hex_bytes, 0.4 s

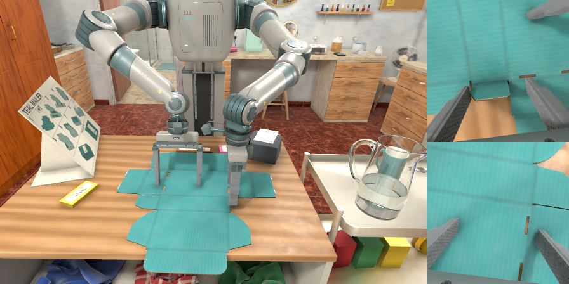R -112 529 713, -1 96 -28, -100 0 3, 124. L 61 501 633, -4 100 0, 1 0 100, 88. Base. Camera 547, 0 47 88, 100 -1 0

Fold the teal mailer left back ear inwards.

7F880081780080080007D8068D0773801800829500800800800
